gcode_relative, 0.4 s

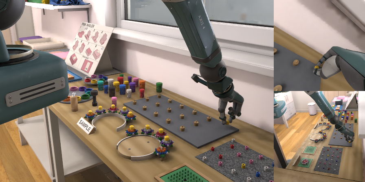R 691 -236 784, 5 9 -99, 86 -51 0, 3, tips 15 34 124, 16 60 125, 7 44 69. Camera -199 -489 1207, 77 55 -34, 58 -82 -1

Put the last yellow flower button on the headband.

G91 G1 X-52.9 Y18.3 Z30.7 A0.0 B0.0 C0.0 S0.1
